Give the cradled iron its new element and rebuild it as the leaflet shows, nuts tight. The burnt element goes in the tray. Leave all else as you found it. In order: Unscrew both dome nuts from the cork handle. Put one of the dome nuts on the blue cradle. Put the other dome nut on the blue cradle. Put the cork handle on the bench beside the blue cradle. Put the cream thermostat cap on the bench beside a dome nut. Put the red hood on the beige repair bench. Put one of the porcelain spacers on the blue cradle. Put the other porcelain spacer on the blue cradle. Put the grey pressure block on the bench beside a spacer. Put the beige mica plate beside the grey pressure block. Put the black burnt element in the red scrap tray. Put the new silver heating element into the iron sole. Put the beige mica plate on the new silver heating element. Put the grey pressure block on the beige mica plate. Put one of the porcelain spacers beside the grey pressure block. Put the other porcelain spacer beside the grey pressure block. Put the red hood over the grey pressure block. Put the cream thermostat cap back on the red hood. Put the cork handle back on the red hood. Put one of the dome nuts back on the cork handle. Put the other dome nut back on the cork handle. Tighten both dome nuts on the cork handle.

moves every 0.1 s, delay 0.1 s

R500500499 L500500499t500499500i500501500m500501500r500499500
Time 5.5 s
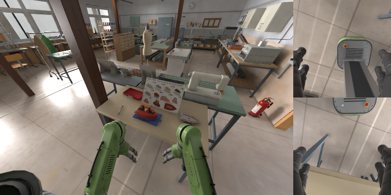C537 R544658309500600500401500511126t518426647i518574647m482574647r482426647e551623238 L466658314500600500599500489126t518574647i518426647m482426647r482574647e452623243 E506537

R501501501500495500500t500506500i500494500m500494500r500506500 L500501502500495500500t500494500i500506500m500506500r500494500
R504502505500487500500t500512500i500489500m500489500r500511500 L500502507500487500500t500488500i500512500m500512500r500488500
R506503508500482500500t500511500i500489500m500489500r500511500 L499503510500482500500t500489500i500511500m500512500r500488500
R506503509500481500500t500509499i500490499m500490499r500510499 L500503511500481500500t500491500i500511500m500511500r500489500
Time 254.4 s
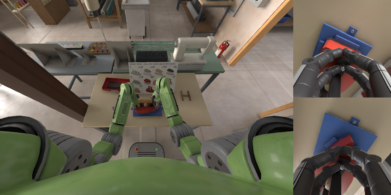C560 R520689341490599496532500405000t518494646i518505646m482510647r482489647e544633270 L478689338511599504467500595000t518506646i518494646m482490647r482512646e454643261 E500560

R499500489500560500500t500501499 L499500510500560500500
R497501490500561500500 L501500510501561500500
R495501491499559500500i500497498 L503500509501558500500
R495500493499547500500 L504500507501546500500t500498499i500504498
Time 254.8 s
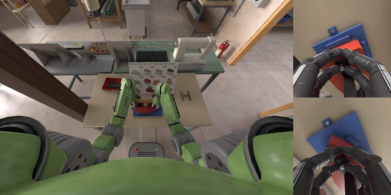C560 R520689338491599506447500415000t518492646i518505646m482510647r482488647e546639261 L479689342510599493553500585000t518507646i518494646m482490647r482512646e456639271 E500560

R496501496500533500500 L503500505501533500500
R498501498500517500500t500499499i500500499m500496498r500504498 L501500503501517501500t500501499i500500499m500504498r500498499
R499500499t500495500i500506500m500501499r500500499 L501500501t500505500i500494500m500499499r500501500
Rt500492501i500510501m500504500r500497500 L501499500t500508500i500491500m500495500r500503500
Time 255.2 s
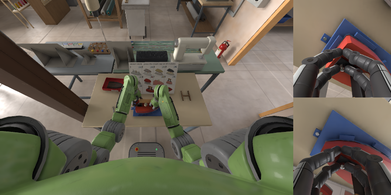C560 R519689336494599509417500444000t518491646i518506646m482511647r482488647e546640258 L480689343506599490582501557000t518508646i518493646m482490647r482512646e458635275 E500560

R501499500500495500500m500505500r500496500 L500499499500495500500m500495500r500503501
R503498502500474500500m500505500 L497498496500475500500m500496500r500504501
R505498505500452500500t500499500m500504500 L495498492501453500500m500498500
R505498507500442500500m500501500 L495499489501442500500r500501500
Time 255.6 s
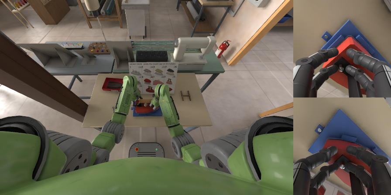C560 R519688337492599507434500425015t518484647i518515647m482515647r482485647e546640258 L479688342508599492566500575014t518515646i518485646m482484646r482515647e457636273 E500560

R503499508500440500500 L497499489500440500500
R501499509501439500500 L499499489500439500500
R499499509501440500500 L501500489500440500500
R497499509500439500500 L503500490500439500500
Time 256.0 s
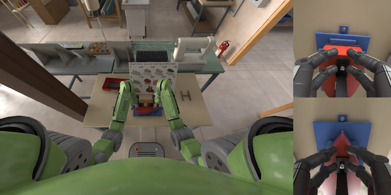C560 R520688340489599498517500402015t518484646i518516647m482516647r482484647e545636266 L478688339511599502483500598014t518515646i518485646m482484647r482516647e455641264 E500560

R495500508500442500500e493483520 L505500491500442499500
R495500505501454500500 L505501494500454499500
R496500502501469500500 L504502496499468500500
R498501500500483500500 L502501497499483500500
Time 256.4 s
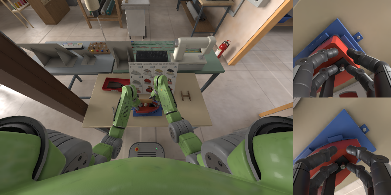C560 R518689343494599491580499440015t518484646i518516647m482516647r482484646e542630274 L480689336507599510420500560014t518515646i518485646m482484647r482516647e455644257 E500560

L501500498
hold
L500500499500500500500m500501500
Lr500499500
Rt500502500i500497500m500497500r500502500 Lt500498500i500502500m500503500r500497500
Rt500505500i500495500m500495500r500504500 Lt500496500i500504500m500505500r500495500
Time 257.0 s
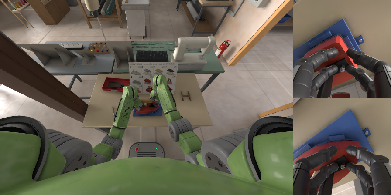C560 R518689344495599490585499447015t518484646i518516647m482516647r482484646e542629275 L480689335506599510415500552014t518515646i518485646m482484646r482516647e455645257 E500560

Ri500495500 Lt500496500r500495500
R500500499t500505500i500495500m500495500r500505500 Lt500496500i500504500m500505500r500495500
Rt500505500i500495500m500499500r500505500 Lt500496500i500504500m500506500r500500499
Rt500505500i500495500r500506500 Lt500496500i500504500r500500499
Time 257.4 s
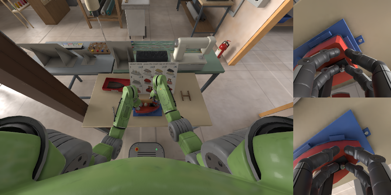C560 R518689344495599490585499447005t518490646i518511647m482513647r482486647e542629275 L480689336506599510415500552006t518511646i518489646m482488647r482513647e455645257 E500560

Rt500505500i500495499m500500499r500506499 Lt500496500i500504500m500501499
Rt500501500i500498499m500498499r500502499 Lt500496500i500504500m500500499
R501501498500504500500t500507496i500487494m500486494r500513494 L499500500500504500500t500498499i500504498m500507497r500495498
R504501496500525500500t500502498i500494497m500493498r500506498 L497500503500525500500t500488493i500519490m500522490r500480491
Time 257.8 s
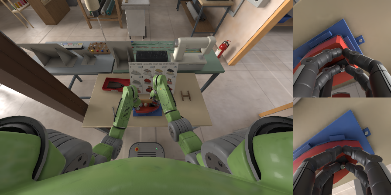C560 R518689344495599490585499447000t518494647i518507647m482513647r482489647e542629276 L480689335506599510415500552000t518506647i518492647m482489647r482514646e455645257 E500560

R506500493501547500500i500495498r500505498 L495500506500547500500t500484491i500524486m500528486r500475488
R506500491501558500500 L495499508500558500500t500491496i500513493m500517493r500485494
R504500490500560500500t500503499m500494498 L496499509501560500500t500500499i500502499m500506498r500496499
R502500489499560500500 L498499510501560500500t500501499i500501499m500505498r500497499
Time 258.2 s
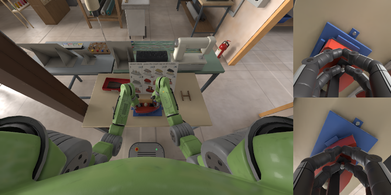C560 R520689342490599496543500409000t518493646i518506646m482512647r482489647e544633270 L478689338511599504458501591000t518505646i518494645m482491646r482512646e455643262 E500560

R500501489499560500500 L501500510501560500500i500501499m500506498
R497501490500560500500 L503500509501560500500
R496501490500558500500 L504500508501558500500
R496501492499547500500i500496498 L505500506500547500500
